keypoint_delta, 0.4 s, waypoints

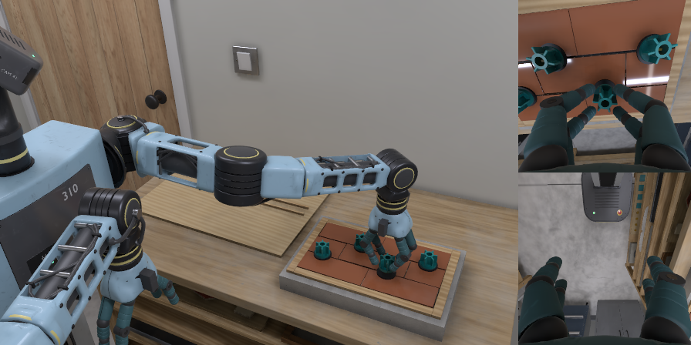R -238 620 579, 0 100 0, 48 0 88, 112, tips 19 -66 131, 19 66 131, -19 66 131, -19 -66 131. L 225 737 833, 0 100 0, 83 0 -57, 24, tips 19 20 131, 19 -20 131, -19 -20 131, -19 20 131. Base. Camera 832, -4 52 86, 100 7 0

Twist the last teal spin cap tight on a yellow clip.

R500500500 L499500500493500515508500484t500496500i500508500m500507500r500492500 B500500500
